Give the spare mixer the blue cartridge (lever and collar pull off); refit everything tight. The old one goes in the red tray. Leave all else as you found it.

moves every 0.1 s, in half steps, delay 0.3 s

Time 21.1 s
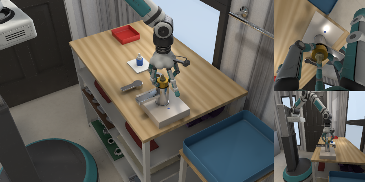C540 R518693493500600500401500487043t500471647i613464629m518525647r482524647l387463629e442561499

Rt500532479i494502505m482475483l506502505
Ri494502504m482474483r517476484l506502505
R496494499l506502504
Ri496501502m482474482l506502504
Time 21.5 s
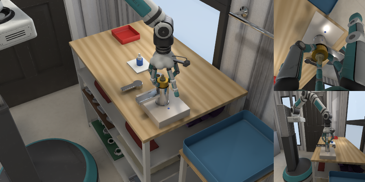C540 R518693493500600500401500487041t500473646i605466636m517524646r483523646l394466635e442561499

Rt500533478i494502504l506502504
Ri493502504l507502504
hold
R496494499500498500500
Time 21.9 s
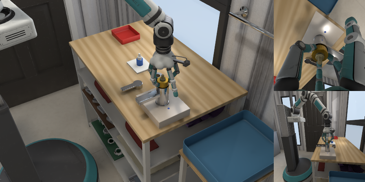C540 R518693493500600500401500487041t500473646i599468640m517524646r483523646l401468640e442561499

R497494498500488500500i497501501l504501502
R497494498500476500500
R496494499500468500500i497501501r519477483l504501502
R496494499500464500500
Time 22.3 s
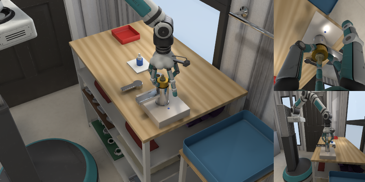C540 R518693493500600500401500485041t500473646i592470644m517524646r483523646l407470643e442561499

R496494499500460500500
R496494499500460500500
R496494499500474500500
hold
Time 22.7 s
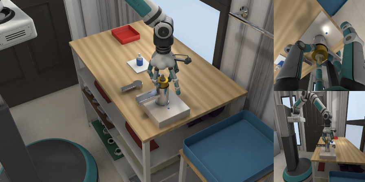C540 R518693493500600500408500462040t500473646i589471645m517524646r482523646l411471645e442561499

hold
R497496498498476499500
R497496498498450499500
R497496498500424500500
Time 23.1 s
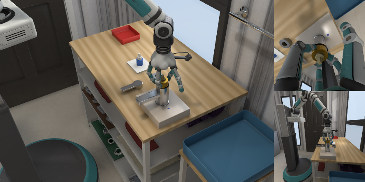C540 R518693493500600500414500448040t500473646i589471645m517524646r483523646l411471645e442561499

R497496498500406500500m484473482
R497496498500398500500
R497496498500396500500
R498496499500396500500
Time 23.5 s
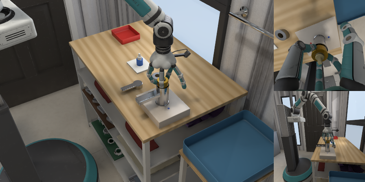C540 R518693493500600500444500417040t500473646i589471645m517524646r483523646l411471645e442561499

R498494499498396499500
R498494499498396499500
R499496497500398500500
R501496498500398500500
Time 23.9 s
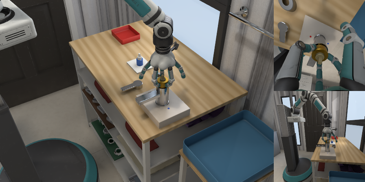C540 R517693493500600500518500402040t500473646i589471645m518524646r483523646l411471645e442561499

R500494500500398500500
R500494500498398499500
R500496500498398499500
R500496500500398500500
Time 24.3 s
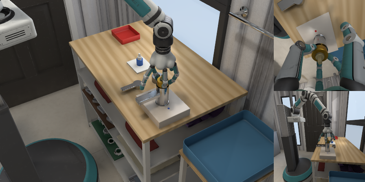C540 R517693493500600500581500442040t500473646i589471645m518524646r483523646l411471645e442561499

R499496502500398500500
R499496502500398500500
R499496502500398500500
R499496502500398500500
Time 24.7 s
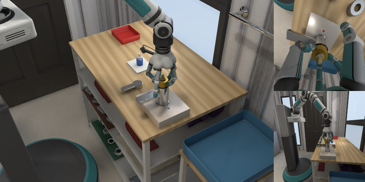C540 R517693493500600500599500515040t500473646i589471645m518524646r483523646l411471645e442561499

R498496503501396498500
R496496502501396498500
R496496502500398500500
R496496502498398499500
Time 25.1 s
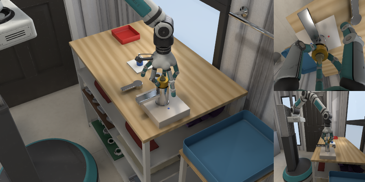C540 R518693493500600500560500580040t500473646i589471645m518524646r483523646l411471645e442561499

R496496502500398500500
R496496502500398500500m483472482r519477483
R496496502500398500500
R494496501500398500500
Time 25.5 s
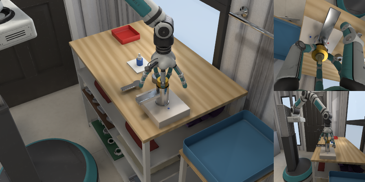C540 R518693493500600500487500599040t500473646i589471645m517524646r483523646l411471645e442561499

R494496501500400500500
R494496501500418500500
R496496499500440500500
R496496499500466500500
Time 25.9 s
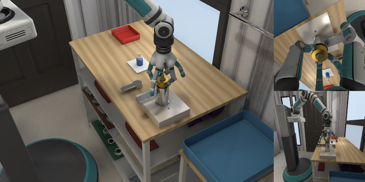C540 R518693493500600500422500562040t500473646i589471645m518524646r483523646l411471645e442561499

hold
hold
Rt500526485m486478487r514482488
Rt500509496m495492497r505493497
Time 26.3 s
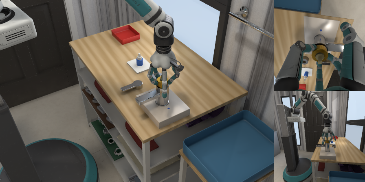C540 R518693493500600500404500528040t500473646i589471645m518524646r484523646l411471645e442561499

R494496498500502500500t500499500m500500501r500500501
Rm500501500r500501500
Rt500500499m501501499
R497498501500506500500t500501499m501501499r500501499
R497498501500524500500t500499499m502502499r499502499
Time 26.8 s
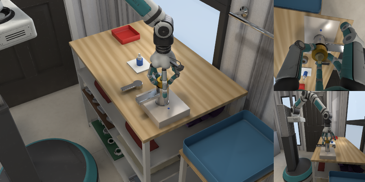C540 R518692493500600500404500529044t500470647i589471645m518525647r482524647l411471645e442561499

R497496501500548500500t500494500i508497496m503505500r496505500l492498496
R497496501500574500500t500493500i513496493r496505500l487496492
R497498501500592500500i513496492r497503501l484495489
R497498501500600500500t500498500i513496491l487496491
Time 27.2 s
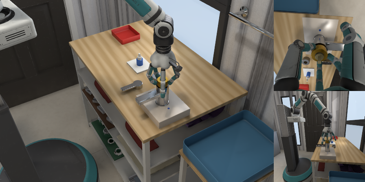C540 R518692493500600500411500546049t500468646i591471644m520527646r481527646l410470645e442561499

R497498501500604500500i511496492l490497493
R497498501500604500500i508497494l493498495
R497498501500604500500i505498496l495499496
R497498501498604499500
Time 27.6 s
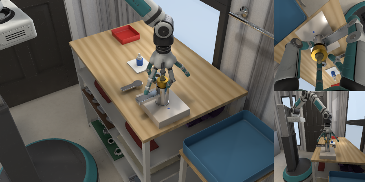C540 R518692493500600500465500594058t500463646i607465634m522530646r478530647l392465633e442561499

R497496501498602499500
R497496501501602498500i501500499l499499499
R498498499501604498500
R498498499500604500500i502500498
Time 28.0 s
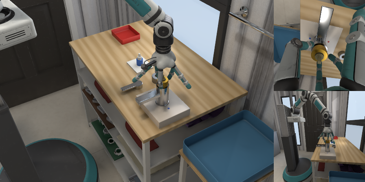C540 R517692493500600499542501591058t500463646i611463630m522530646r478530647l388464630e442561499

R497496501500602500500
R497498501500602500500i503499497
R497498501500602500500
R497498501501604498500
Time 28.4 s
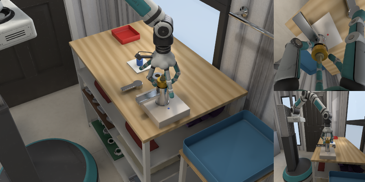C540 R518692493500600500594500535058t500463646i611464631m522530646r478530647l387463629e442561499

R497496501501604498500
R497496501500602500500
R498498499500602500500
R497498501500604500500
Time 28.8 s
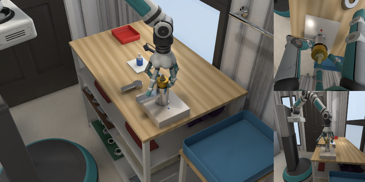C540 R517692493500600500591500459058t500463646i612464630m522530646r478530647l387463629e442561499

R497498501501604498500
R497498501501602498500
R497498501500602500500
R497496501500604500500
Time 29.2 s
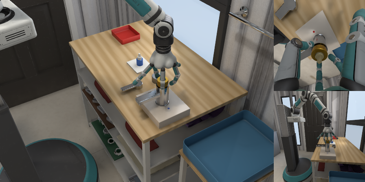C540 R518692493500600500536500407058t500463646i612464630m522530646r478530647l387463629e442561499

R497498501500604500500
R497498501500602500500
R497498501500602500500
R497498501501604498500
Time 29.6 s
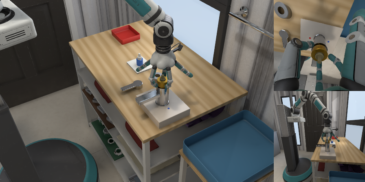C540 R518692493500600500460500409058t500463646i612464630m522530646r478530647l387463629e442561499

R497498501500600500500i501500499m499499501r502498500
R498496499500578500500t500504501m497496501r503496500
R497496501498554499500t500508501m495494500r503496500
R497498501498528499500t500510501m496495500r503496500
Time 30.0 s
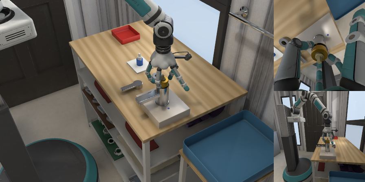C540 R517692493500600500407500463058t500463646i612464630m522530646r478529647l387463629e442561499

R497498501500508500500t500505500i502499498m496495500r503496500
Rt500502499m499499500r501499500
R496498499500496500500t500509495i500500499m495493496r505494497l501501501
R497498501500476500500t500517492i497501503m492488493r508489494l505502504
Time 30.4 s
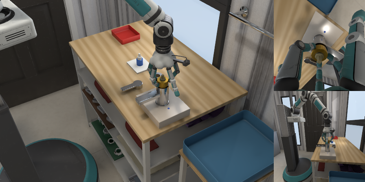C540 R518692493500600500401500487045t500470648i611464631m518525647r482525647l387463629e442561499

R497498501500452500500t500519491i494502505m491487493r509488493l507502506
R497496501500426500500t500521489i494502505m490484491r511486492l506502505
R497496501500408500500t500522488i494502505m490483490r512486491l506502505
R497496501500400500500i494502505l506502505
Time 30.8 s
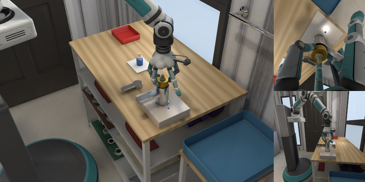C540 R518693493500600500405500469042t500472646i608465634m516524646r482523646l392465633e442561499

R497496501500398500500t500523488m489482490r512485491l506502504
R497496501500396500500t500524487m489481489r512484490l506502504
R497496501500396500500m488480489r513483490
R498496499500398500500l505502503
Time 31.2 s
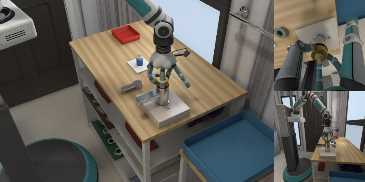C540 R518693493500600500449500414041t500472646i601467639m516524646r483523646l398467639e442561499

R498496499500398500500
R497496501500396500500r513484490l504501502
R497496501500396500500m489481489l504501502
R497496501500398500500
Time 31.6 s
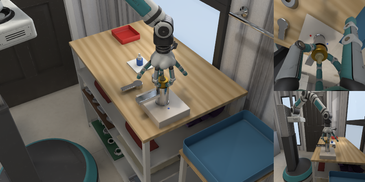C540 R518693493500600500525500403041t500472646i600468640m516524646r483523646l404469642e442561499

R498496499500398500500m489480489l503501501
R498496499500396500500
R497496501500396500500l503501501
R497496501500398500500
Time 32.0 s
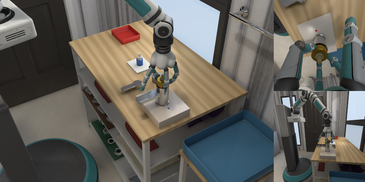C540 R518693493500600500586500448041t500472646i600468640m516524646r483523646l408470644e442561499

R497496501500398500500
R497496501500398500500
R497496501500396500500
R497496501500396500500
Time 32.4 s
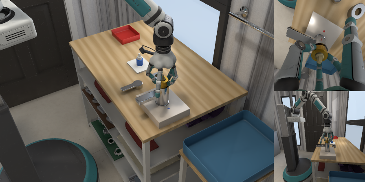C540 R518692493500600500597500523041t500472646i600468640m517524646r483523646l411471645e442561499

R497496501500398500500
R497496501500398500500
R497496501498396499500
R497496501498396499500
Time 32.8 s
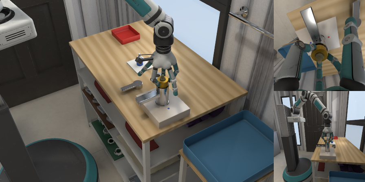C540 R518692493500600500553500585041t500472646i600468640m517524646r483523646l411471645e442561499

R497496501500398500500
R497496501500398500500
R497496501500398500500
R497496501500396500500
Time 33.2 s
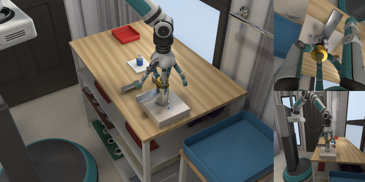C540 R518692493500600500478500598041t500472646i600468640m517524646r483523646l411471645e442561499

R497496501500400500500
R496496499500418500500
R496496499500438500500
R497496501501466498500
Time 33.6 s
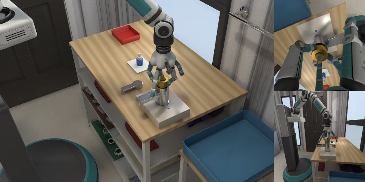C540 R518692493500600500416500555041t500472646i600468640m517524646r483523646l411471645e442561499

hold
hold
Rt500518491m492484492r509488493
Rt500506498m497494498r503496498
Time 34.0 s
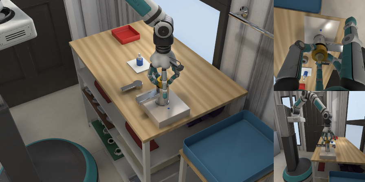C540 R518692493500600500404500529041t500472646i600468640m517524646r483523646l411471645e442561499

Rt500499500m500501500r499500500
hold
Rm500501500r500501500
R497496501500504500500t500500499r500501500
R497496501500524500500t500498500m502502500r499502500
R497498501500548500500t500494500i504499497m504505500r497505500l492497496
R497498501500574500500t500493500i507498495l487496492
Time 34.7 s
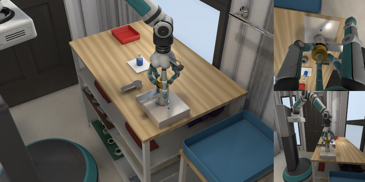C540 R518692493500600500405500530045t500469646i600468640m518525647r482525646l411471645e442561499

R497498501500594500500t500496500l487496492
R497498501500602500500i507497494m501501500l487496491
R497498501500602500500i506498495r499501500
R497498501500602500500i506498495l493498495
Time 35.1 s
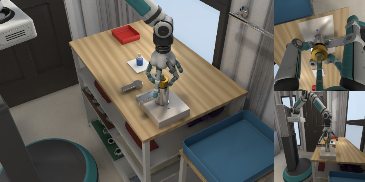C540 R518692493500600500440500580057t500463646i606466636m521530647r479530646l399467638e442561499

R497496501500604500500l494498495
R497496501500604500500i502499498
R498498499500602500500i502499498l497499497
R498498499500602500500
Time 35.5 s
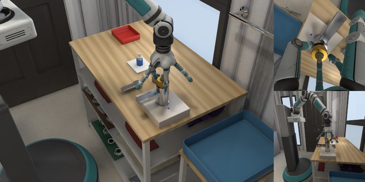C540 R518692493500600500504500600058t500463646i611464631m521530647r478530646l390465632e442561499

R497498501500604500500
R497498501500604500500
R496498499500602500500
R496498499501602498500
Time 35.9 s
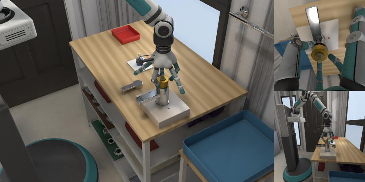C540 R518692493500600500573500568058t500463646i613463629m521530647r478530646l388464629e442561499

R497496501501604498500
R497496501500604500500
R500496500500602500500
R497498501500602500500
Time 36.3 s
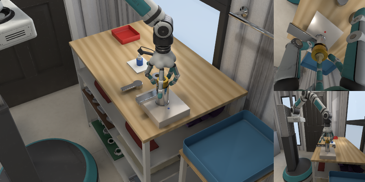C540 R517692493500600500600500497058t500463646i613463629m521530647r478530646l387464629e442561499

R497498501500604500500
R497498501500604500500
R497498501501602498500
R497498501501602498500
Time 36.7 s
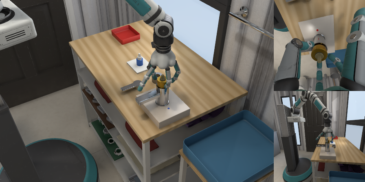C540 R518692493500600500561500421058t500463646i613463629m521530647r478530646l387464629e442561499

R497496501500604500500
R498496499500604500500
R497498501500602500500
R497498501500602500500
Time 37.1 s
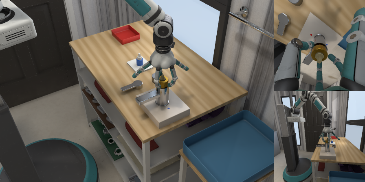C540 R518692493500600500498500400058t500463646i613463629m521530647r478530646l387464629e442561499

R497498501500604500500
R497498501500604500500
R497498501500598500500t500501500m499498500r500499500
R497498501500578500500t500505500m497496500r502496500
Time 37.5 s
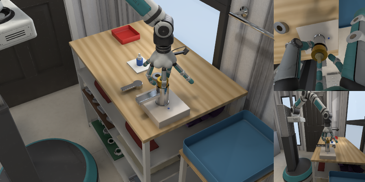C540 R518692493500600500428500431058t500463646i613463629m521530647r478530646l387464629e442561499

R496498499498554499500t500508500r504493500
R496498499498528499500t500505500m497496500r504495500
R497496501t500505500m497496500
Rt500499500m497496500r503497500
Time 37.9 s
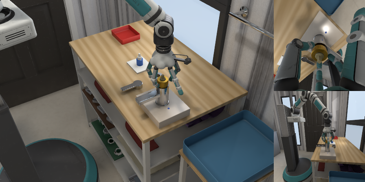C540 R517692493500600500401500483050t500468646i613463629m519527647r480527646l387464629e442561499

R497498501500496500500t500513494i498501501m494491495r507491495l502500502
R497498501500478500500t500526486i496502504m487482489r513482489l504501503
R500496500500452500500t500532481i494502505m484478485r516478485l506502505
R498496499500426500500t500530482i494502505m486479486r515480486l506502505
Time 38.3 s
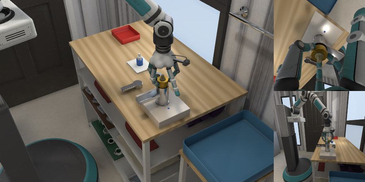C540 R517692493500600500401500486043t500470646i612463630m517524647r483523646l388464629e442561499

R497496501501408498500t500529483i494502505m486478486r516479486l506502505
R497496501500400500500t500528484i494502505r515480487l506502505
R497496501500396500500i494502504m487478487l506502504
R497496501500396500500t500527484i494502504l506502504
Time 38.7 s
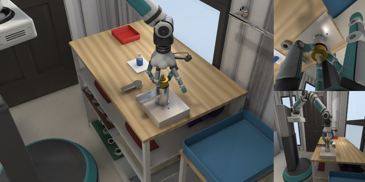C540 R518692493500600500421500439040t500472646i606466635m516524646r483523645l394466635e442561499

R497496501500398500500i495502504l506502504
R497496501500398500500i494502504m487479487l507502504
R497496501500396500500i496501503l507502504
R497496501500396500500i499500500l507502504
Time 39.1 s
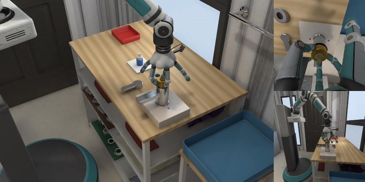C540 R518692493500600500486500401040t500472646i599468640m516524646r483523646l401468640e442561499

R497496501500398500500
R497496501500398500500i503499498
R497496501500396500500
R497494501500396500500
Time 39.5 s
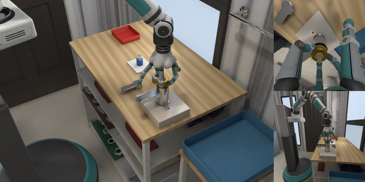C540 R518692493500600500560500420040t500472646i595469643m516524646r483523646l409470644e442561499

R497494501500398500500
R497496501500398500500
R497496501500396500500
R497496501500396500500
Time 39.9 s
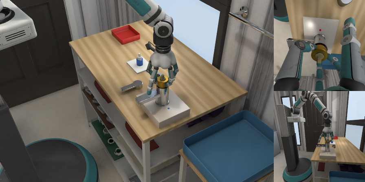C540 R518692493500600500599500485040t500472646i599468641m516524646r483523646l410471645e442561499

R497496501500398500500
R497496501500398500500
R497496501500396500500m488478487l501501500
R497496501498396499500
